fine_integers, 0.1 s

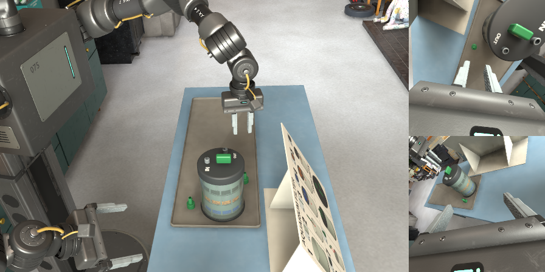R 446 -322 239, 57 66 -48, 55 -75 -37, 110. L 628 103 232, 0 -1 -100, -94 -33 0, 32. Camera 779 -793 901, -23 76 -60, 97 24 -6
44641,-32223,23906,-22321,-4669,-10712,11000,62804,10297,23201,25595,-18115,5,3170

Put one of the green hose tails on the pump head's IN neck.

44697,-32196,23897,-22301,-4655,-10722,11000,63223,11285,17290,24356,-19836,-9,3170
